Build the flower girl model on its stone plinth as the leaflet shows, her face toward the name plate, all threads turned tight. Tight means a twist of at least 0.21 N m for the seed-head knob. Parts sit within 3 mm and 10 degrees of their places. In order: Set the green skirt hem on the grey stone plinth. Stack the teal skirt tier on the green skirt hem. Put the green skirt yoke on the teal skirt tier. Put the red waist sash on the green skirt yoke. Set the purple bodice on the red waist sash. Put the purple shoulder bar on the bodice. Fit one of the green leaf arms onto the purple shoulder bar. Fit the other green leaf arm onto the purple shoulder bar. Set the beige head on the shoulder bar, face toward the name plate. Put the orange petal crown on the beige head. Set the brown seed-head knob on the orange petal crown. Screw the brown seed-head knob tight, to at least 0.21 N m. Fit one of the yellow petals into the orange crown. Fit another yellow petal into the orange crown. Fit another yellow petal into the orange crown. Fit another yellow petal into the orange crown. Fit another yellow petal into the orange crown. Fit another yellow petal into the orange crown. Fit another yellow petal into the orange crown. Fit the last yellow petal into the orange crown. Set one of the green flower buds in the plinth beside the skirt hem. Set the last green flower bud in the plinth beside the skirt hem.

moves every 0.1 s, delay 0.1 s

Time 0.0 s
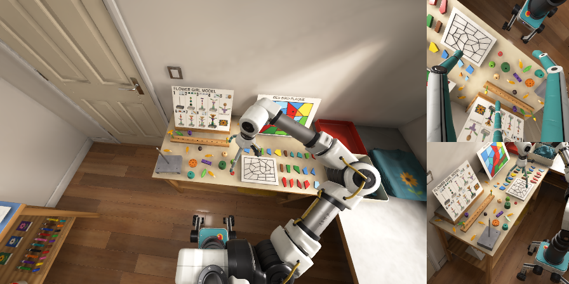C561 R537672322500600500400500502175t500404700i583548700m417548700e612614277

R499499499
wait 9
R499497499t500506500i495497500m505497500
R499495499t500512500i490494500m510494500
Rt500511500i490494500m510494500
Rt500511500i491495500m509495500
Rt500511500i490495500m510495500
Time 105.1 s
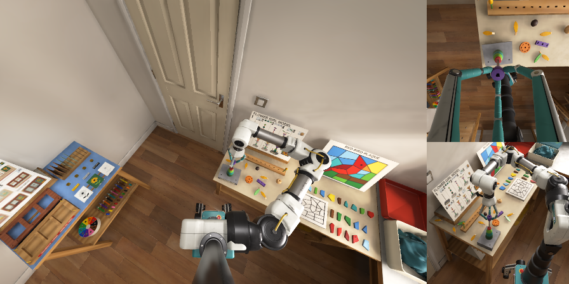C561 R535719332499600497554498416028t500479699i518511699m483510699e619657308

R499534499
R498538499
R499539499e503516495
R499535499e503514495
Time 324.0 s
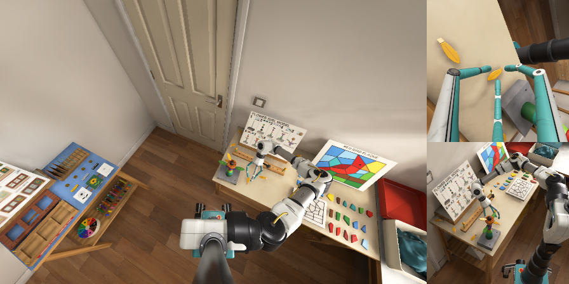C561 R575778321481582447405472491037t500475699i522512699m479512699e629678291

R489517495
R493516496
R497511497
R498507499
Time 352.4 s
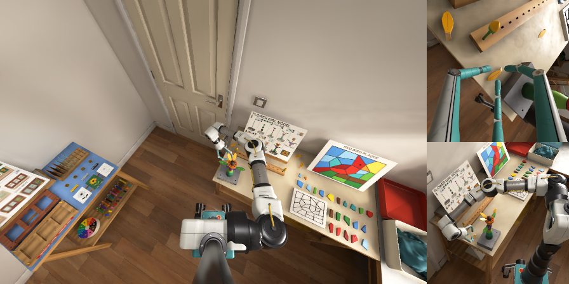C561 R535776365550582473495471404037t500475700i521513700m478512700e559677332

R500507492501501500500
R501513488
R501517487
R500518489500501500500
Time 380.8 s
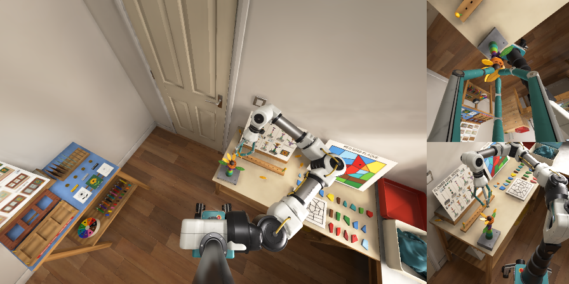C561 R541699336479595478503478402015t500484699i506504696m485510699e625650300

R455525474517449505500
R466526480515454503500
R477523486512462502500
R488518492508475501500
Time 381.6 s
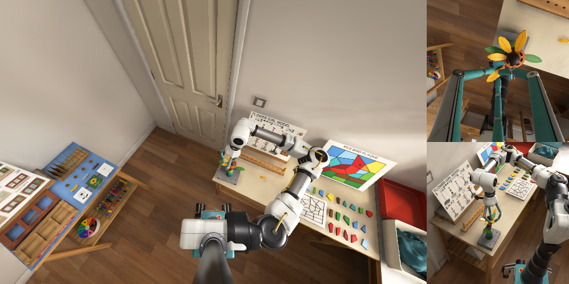C561 R523713326486599491577506437015t500484699i506504696m485510699e617655309

R498499499500500500500
hold
hold
hold
hold
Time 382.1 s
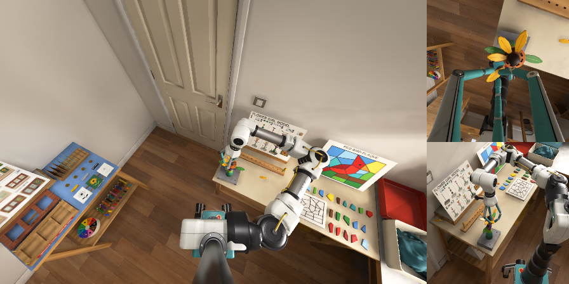C561 R523713326485599491577506437015t500484699i506504696m485510699e617656309

hold
R502500500500498500500
R504501502500496500500
R505502502500495500500
R504503502500495500500
R503503501
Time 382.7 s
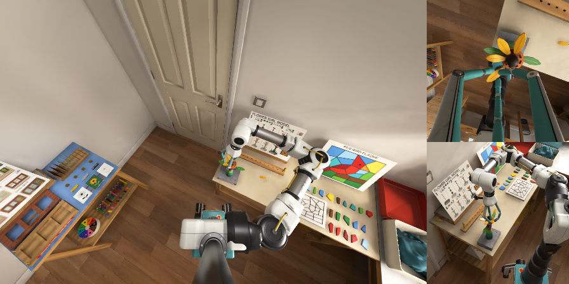C561 R525713327486598491580506440015t500484699i506504696m485510699e618656309

R502502501
R501502500
hold
R499502499
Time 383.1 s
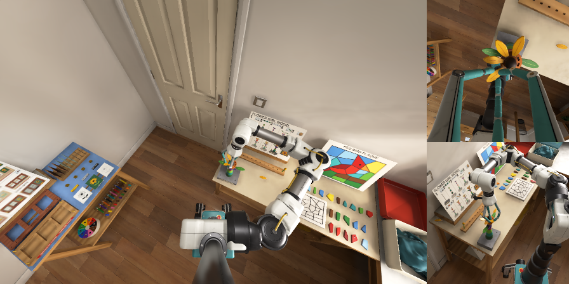C561 R526715328486598490581506442015t500484699i506504696m485510699e619657308

R498502499
R498503499
R498503499
hold
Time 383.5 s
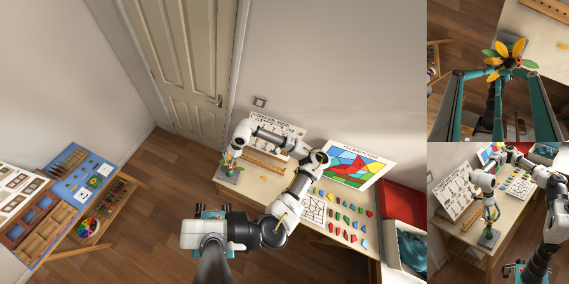C561 R526716328486598490581506442015t500484699i506504696m485510699e619657308

hold
hold
R499501498501500500500
R500503498e505498495
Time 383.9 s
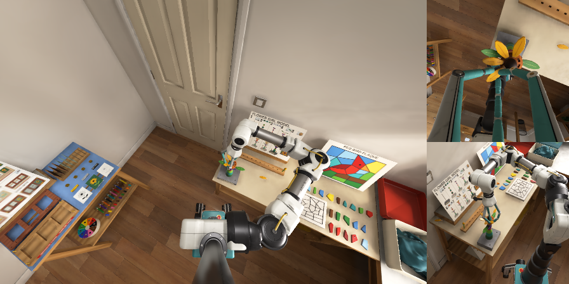C561 R526716328486598490581506442015t500484699i506504696m485509699e619658308

hold
hold
hold
R498501500500500499500
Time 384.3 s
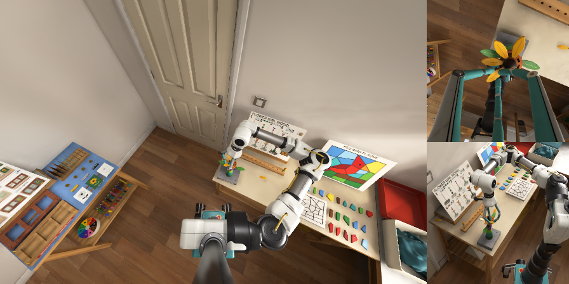C561 R526717328486599491581506442015t500484699i506504696m485509699e619657307

R498502500
R498502500
R498501499
hold
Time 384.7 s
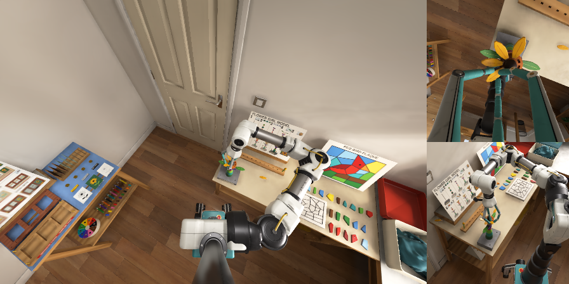C561 R526718328487599491581506442015t500484699i506504696m485509699e619657308

hold
hold
hold
R499500499
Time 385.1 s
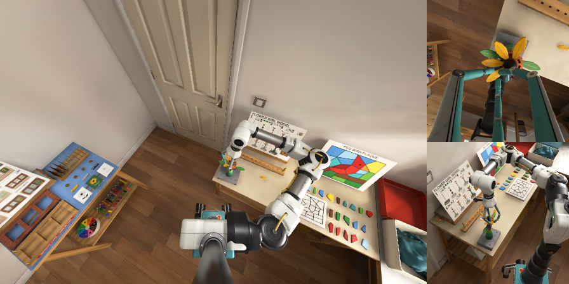C561 R526718328487599491581506442015t500484699i506504696m485509699e619657308

hold
R500500499
R500500499
hold
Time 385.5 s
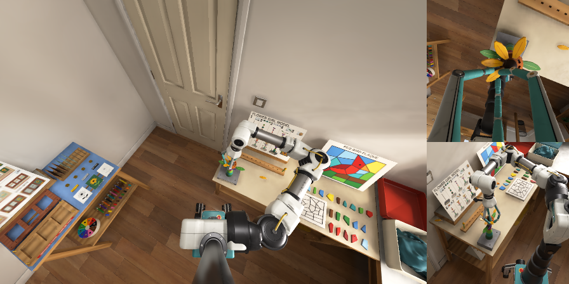C561 R526719328486599491581506442015t500484699i506504696m485509699e619657308

hold
Rt500498500m497502500
Rt500498499
hold
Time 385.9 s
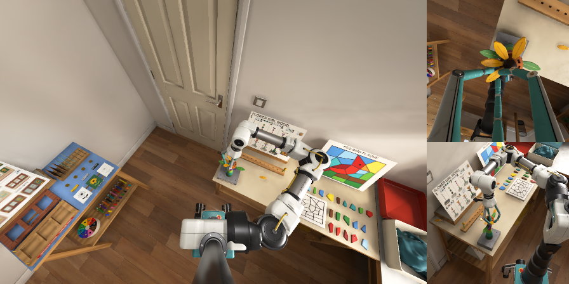C561 R526719328486599491581506442017t500482699i506504696m483510699e619658308

Rt500497500m498501500
Rt500495501
Rm499500500
hold
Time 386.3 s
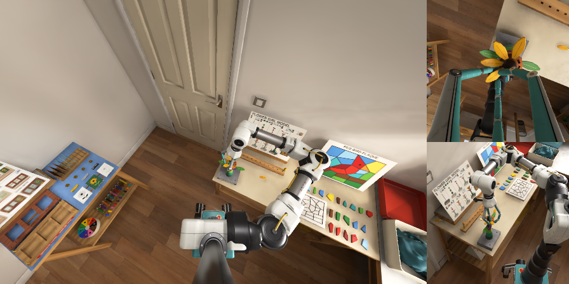C561 R526719328487599491581506442022t500478699i506504696m480511699e619658308

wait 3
Rt500499500m500501500
R498499498m499501500
Rt500499500
hold
hold
R499483499
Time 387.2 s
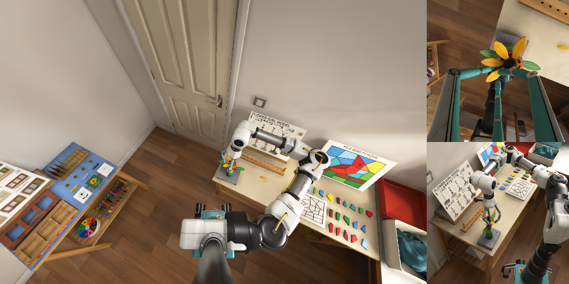C561 R526719328486599491581506442024t500476699i506504696m479512700e619658308

R499469499
R498464499
R498472498499500500500
R499483499
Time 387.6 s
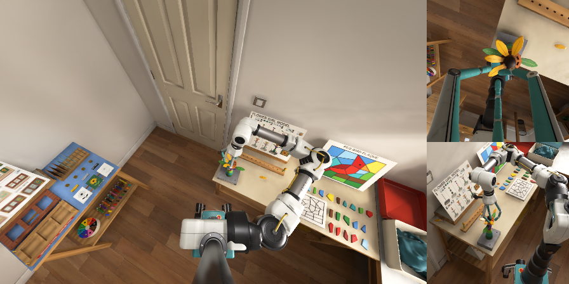C561 R526711328486599491581506442024t500476699i506504696m479512700e618654308

hold
hold
hold
B500500501
B500500509
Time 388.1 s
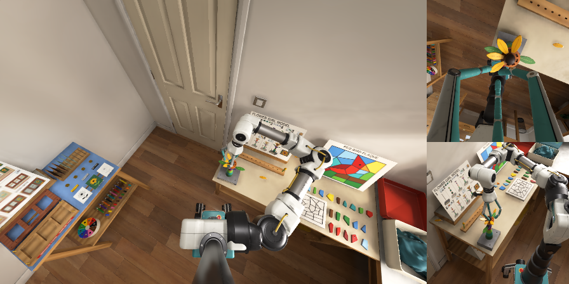C561 R526707328486599490581505442024t500476699i506504696m479512700e618653309

B500500523
B500501538
B500501551
B499501561
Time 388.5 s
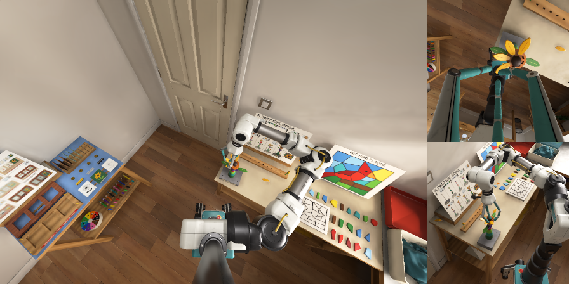C561 R525707328486599490581506442024t500476699i506504696m479512700e617653309

B499500567
B500500569
B500500567
B500501560
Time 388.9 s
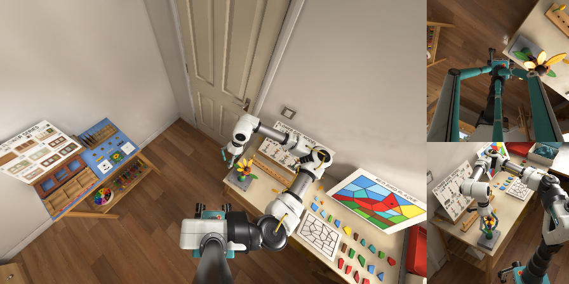C561 R526707328486599490581505442024t500476699i506504696m479512700e618653309

B500501549
B500500536
B500500521
hold
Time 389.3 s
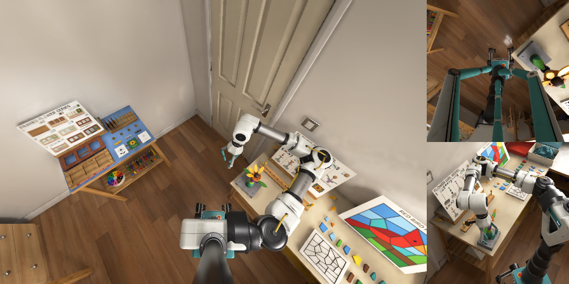C561 R526707327487599490581505442024t500476699i506504696m479512700e619653308

hold
hold
hold
hold
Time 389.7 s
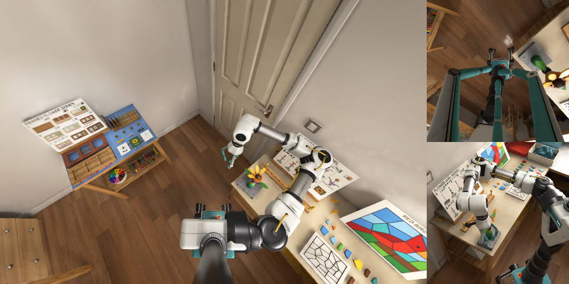C561 R526707328486599490581505442024t500476699i506504696m479512700e618653309

R505500503501493497500t500505500i503501504m504497500
R514503507503485495500
R531511517504476492500t500505500i500500502m504497500
R546520525504471491500t500505500m505498500
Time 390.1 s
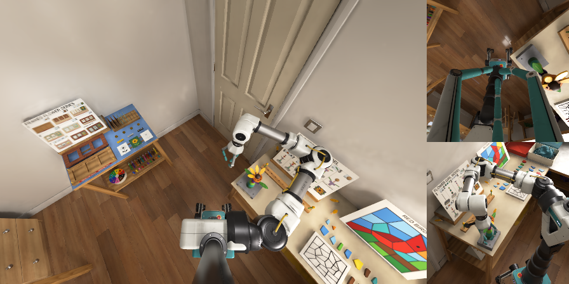C561 R528708329490599490586504449021t500480699i509505699m482510700e618653309

R556527530502469490500t500505500m505498500
R560531532501471489500t500505500m504498500
R559532532501472490500t500505500m504497500
R559532532500473490500t500505500m504497500e513504485
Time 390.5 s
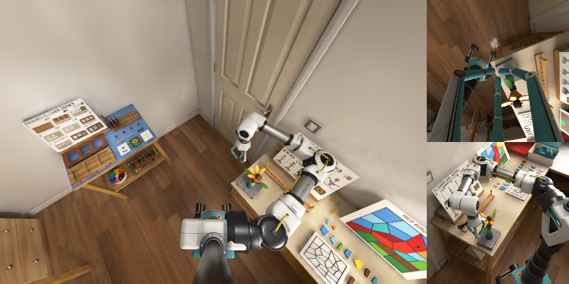C561 R548716339504600492598495482011t500486699i508504699m488507699e622655304

R559532531499474490500t500501499i498499499m502499499
R559532531499475490500t500505498i492496497m507496497
R558533531498475490500t500501500i499499500m502499500
R558534532497475490500t500505499i496498498m506497498
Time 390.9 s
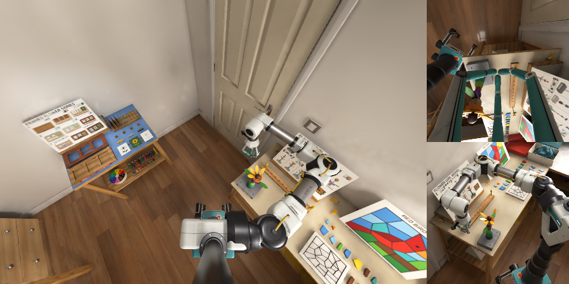C561 R570729351518598494598483514002t500491698i505503698m493504698e626658300

R558534531496476490500t500505499i494497498m507497498
R559534532496476490500t500499501i503502501m499501501
R559534531495476490500
R558534531494476490500i502501501
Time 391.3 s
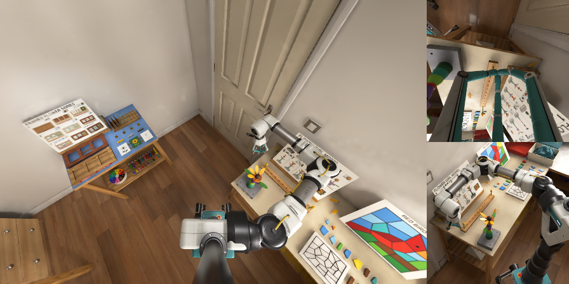C561 R592742363530595496587474543000t500493699i505503699m494503699e627661299

R557535531493476490500
R557535531493476490500
R557536531492476489500
R557537531491476489500
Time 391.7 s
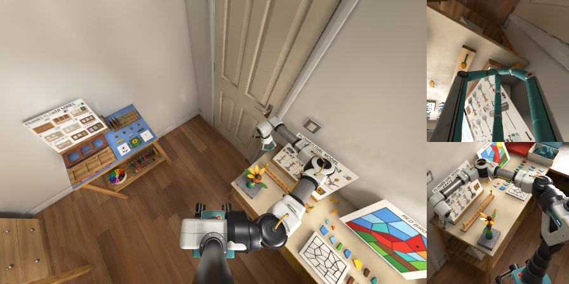C561 R614754375542591498567471568003t500492700i507504700m493504699e625664301

R556537532489475488500
R554537530488475487500
R546532525488476488500
R535527520489478489500
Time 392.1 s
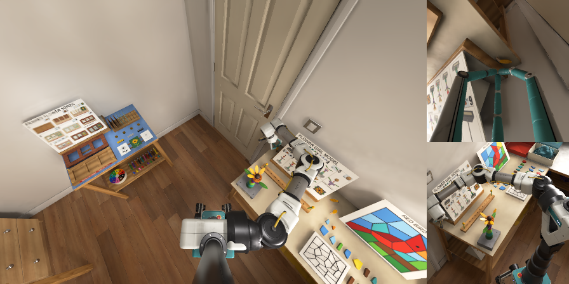C561 R636768386555584499540475588003t500492700i507504700m493504699e617670307

R520517512491484491500
R508510506494489494500
R501503502
hold
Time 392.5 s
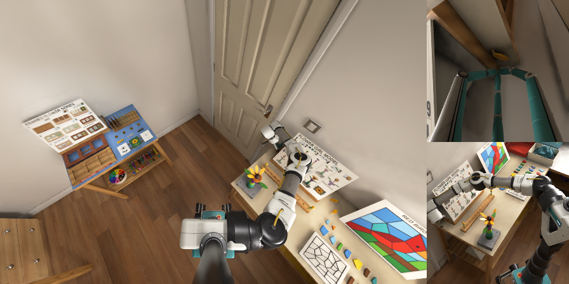C561 R646775392563577502517484597003t500492700i507504700m493504699e610675312

hold
hold
hold
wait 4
R499497499
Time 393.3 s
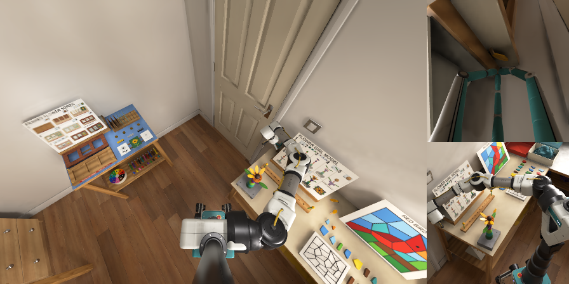C561 R646776392564577503515484597003t500492700i507504700m493504699e610675312

hold
hold
hold
R499503500500499500500
R499509500500498499500
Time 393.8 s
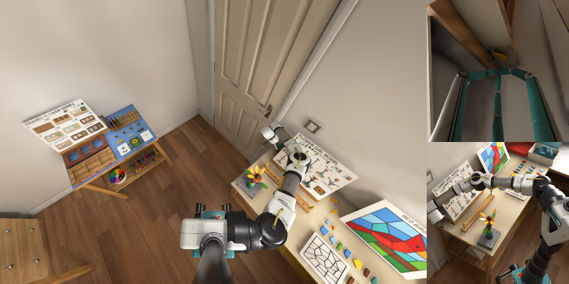C561 R646776392564577503515484598003t500492700i507504700m493504699e611675312

R499515500500497499500
R499518499500497499500
R499517499500497500500
R499515499
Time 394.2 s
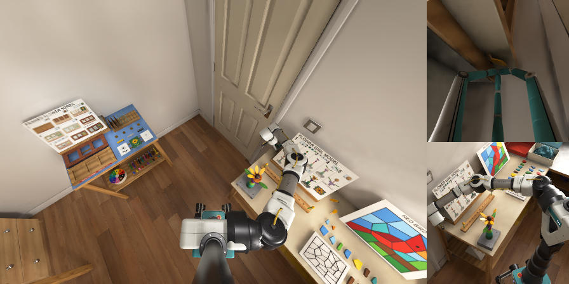C561 R646782393564576505512484598003t500492700i507504700m493504699e609678313

R499510499
hold
R499501498
R499499498
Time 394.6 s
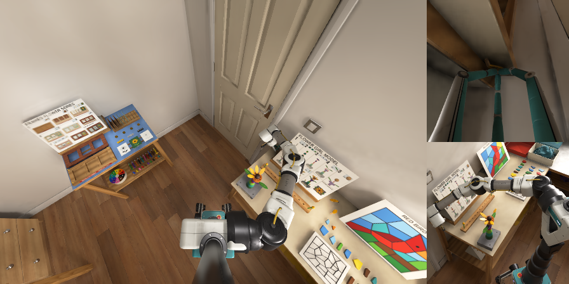C561 R646785393564577505511484598003t500492700i507504700m493504699e607681313

hold
hold
R499499499
hold
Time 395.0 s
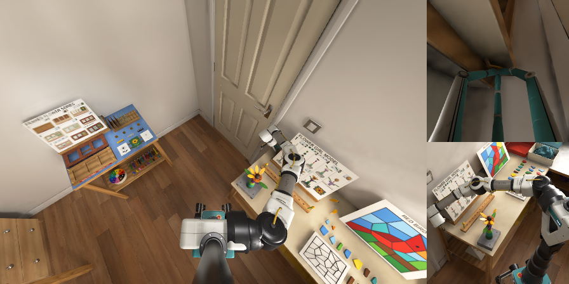C561 R647786393564577505511484598003t500492699i507504700m493504699e607681313

hold
R497499497
R495499495t500499500
R491499492t500498501
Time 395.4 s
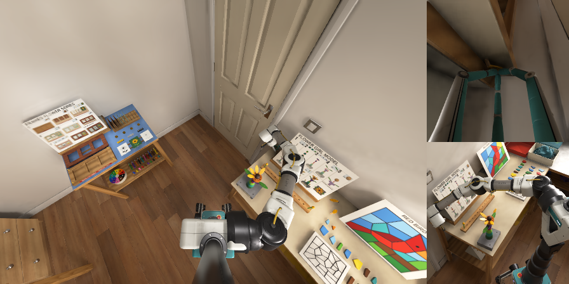C561 R646786393564577505511484598003t500493699i507504699m493504699e607681313

R488499490i501500500
R486499488
R486499488t500498501
R486499487t500498500
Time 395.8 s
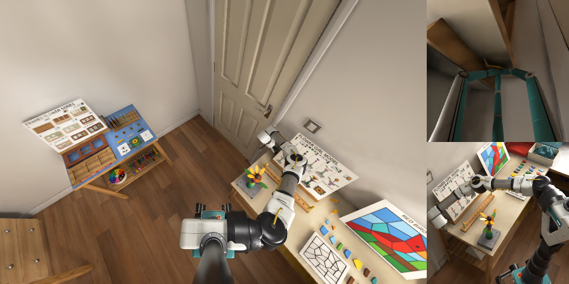C561 R642786390564577506510484598003t500492700i507504699m493504699e609680312

R486498488
R486498489
R488498491
R491498492t500501500
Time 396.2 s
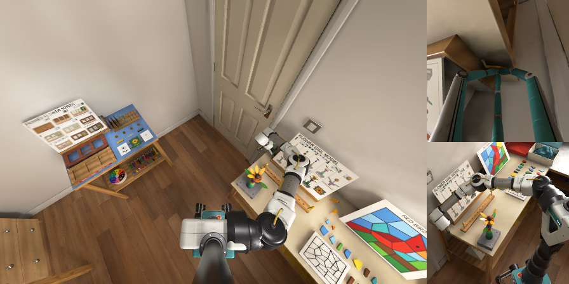C561 R638786386564577506511484598004t500491700i507504699m493504699e611679311

R494498495
R496499496
hold
hold
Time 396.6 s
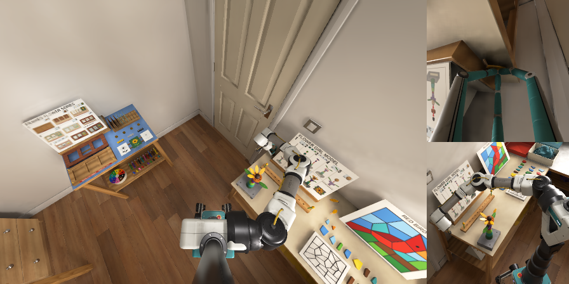C561 R636786384564577506511484598003t500492699i507504699m493504699e612678310

hold
R499499499
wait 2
R496499497t500499500
R494499495
R489499491t500498501
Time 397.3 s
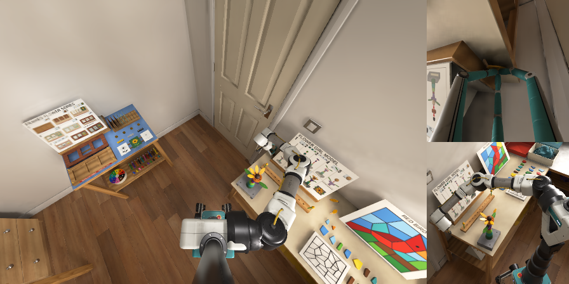C561 R636786384564577505511484598003t500493699i507504699m493504699e612678310

R486499488
R484499486t500497501
R484499486
R485499487t500497501
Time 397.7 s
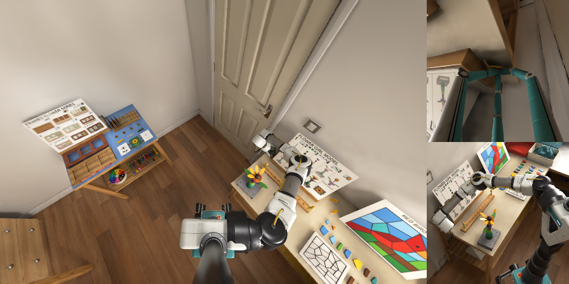C561 R632786381564576506511484598003t500493699i507504699m493504699e613678309

R487499489
R491500492
R494500494t500497501
Ri501499501
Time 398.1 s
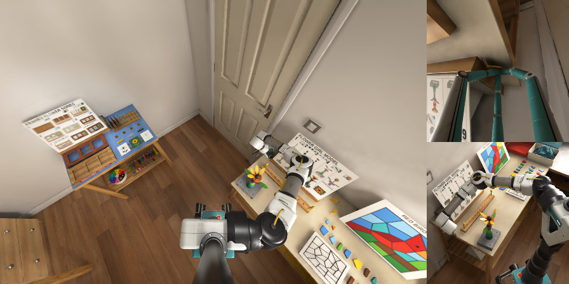C561 R627786377564576506511484598003t500492699i507504699m493504699e614677309

hold
hold
R496500497500499500500
R493500494500497500500i502499500
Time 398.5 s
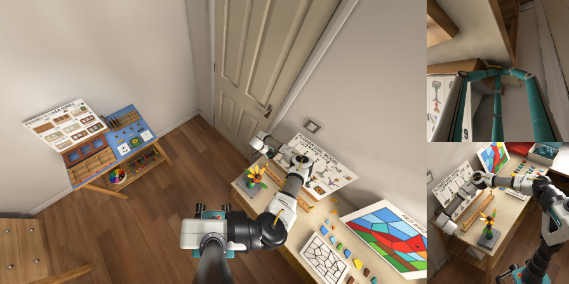C561 R627786377564576506511484598003t500492699i507504700m493504699e614677309

R488500491500495500500e504497498
R485500489500493500500e505495498
R483500488500492500500e506497496
R482500487499492500500t500496501e506497495
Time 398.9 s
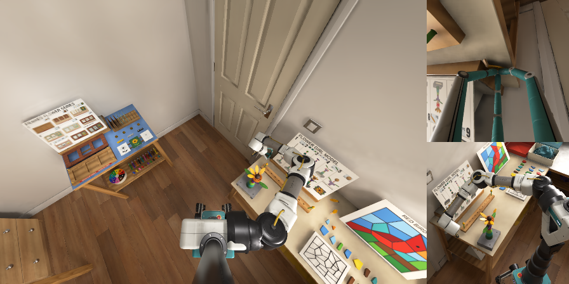C561 R624785375564576509505484599003t500492699i507504700m493504699e616675308

R484500488499492500500i502500500
R486500490500493500500
R490500493i502500500
R493500495500497501500
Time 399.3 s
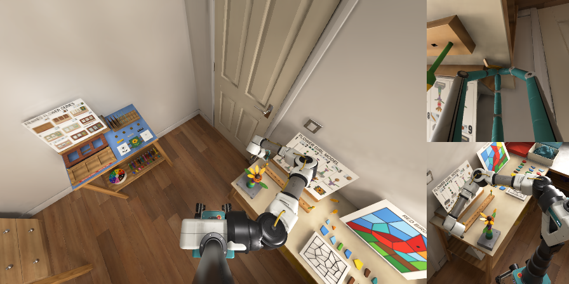C561 R618785372563576515496484599004t500491699i507504699m493504699e618674307

R496500497
hold
hold
hold
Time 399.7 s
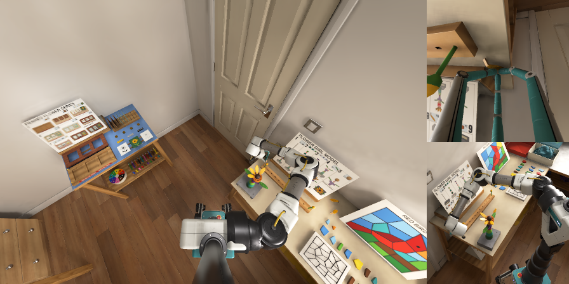C561 R617785371562576517493484598004t500491699i508504699m493504699e618674306

R499493499501503501500i501500501
R500487499504508504500t500498502
R501484500511519510500t500500501i500501500
R501487499516531515500t500503499i499500499
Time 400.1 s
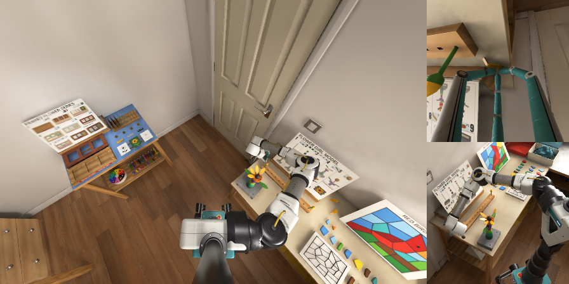C561 R617783370562577516497482598007t500489701i509504700m493504699e619673305

R501490499519540518500
R501492499519544519500i499500500
R501492500518546518500
R501492499516547516500
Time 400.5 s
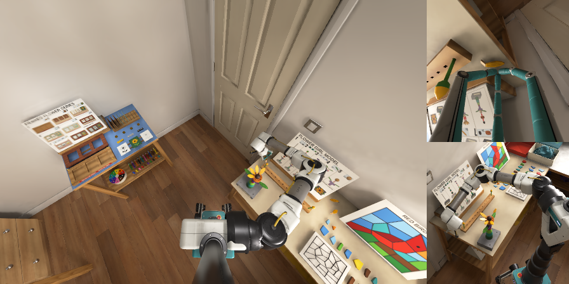C561 R616781370550586508543467584004t500491700i508504699m493504699e624673300

R501493499513548515500
R501493499512549514500
R501493499510550513500
R501493498508550511500
